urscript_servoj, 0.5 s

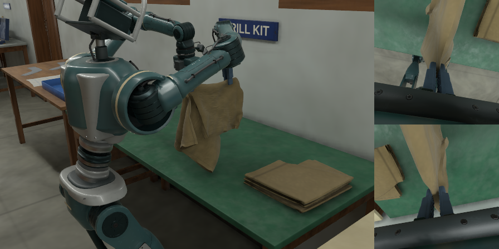R joints 111 6 -98 61 -74 90 54, 554 -4 1144, 12 1 -99, 0 100 1, 11. L joints 127 15 -100 105 120 -82 84, 359 -5 1151, 8 0 -100, -1 -100 0, 5. Torso joints 432. Base. Camera -452 -1110 1519, 55 76 -35, 80 -59 -4
servoj([1.9383, 0.0976, -1.7109, 1.0613, -1.2964, 1.5780, 0.9497]) # right
rq_move(229) # right
servoj([2.2190, 0.2586, -1.7487, 1.8249, 2.1004, -1.4295, 1.4706]) # left
rq_move(243) # left
set_torso([0.432])
set_base([0.000, 0.000, 0.0000])

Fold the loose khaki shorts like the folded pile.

servoj([1.9395, 0.0972, -1.7107, 1.0630, -1.2967, 1.5779, 0.9516]) # right
rq_move(241) # right
servoj([2.2209, 0.2604, -1.7476, 1.8271, 2.1012, -1.4302, 1.4715]) # left
rq_move(255) # left
set_base([-0.007, -0.048, 0.0002])
